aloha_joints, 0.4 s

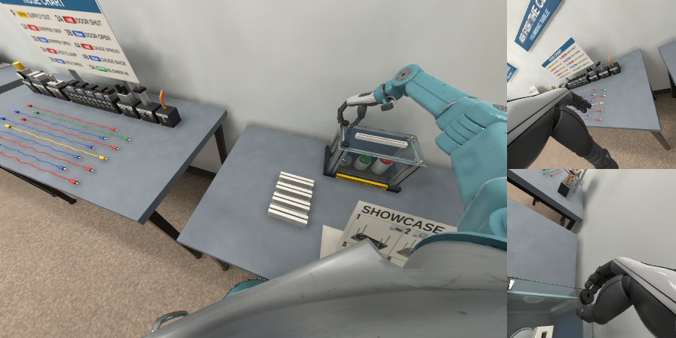R joints 72 63 -65 41 109 -60 -53, 543 -584 963, 0 0 -100, 94 35 0, 33, tips 15 22 124, 24 70 126, 6 70 126. L joints 67 70 -18 118 77 -105 34, 424 377 1213, 0 0 -100, -100 0 0, 96, tips 15 12 123, 21 -106 124, 4 -106 125. Torso joints 341. Base. Head -20 52. Camera 127 -26 1390, 58 -21 -79, -34 -94 0
[1.170, 1.221, -0.316, 2.066, 1.348, -1.832, 0.595, 1.00, 0.015, 0.012, 0.123, 0.021, -0.106, 0.124, 0.004, -0.106, 0.125, 1.264, 1.095, -1.130, 0.715, 1.897, -1.046, -0.926, 0.34, 0.015, 0.022, 0.124, 0.024, 0.070, 0.126, 0.006, 0.070, 0.126, 0.341, 0.000, 0.000, 0.000, -0.347, 0.906]

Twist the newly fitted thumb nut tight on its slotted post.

[1.169, 1.221, -0.315, 2.066, 1.349, -1.832, 0.595, 1.00, 0.015, 0.012, 0.123, 0.021, -0.106, 0.124, 0.004, -0.106, 0.125, 1.260, 1.103, -1.131, 0.732, 1.892, -1.034, -0.902, 0.08, 0.015, 0.032, 0.124, 0.024, 0.065, 0.125, 0.006, 0.064, 0.126, 0.341, 0.000, 0.000, 0.000, -0.346, 0.906]
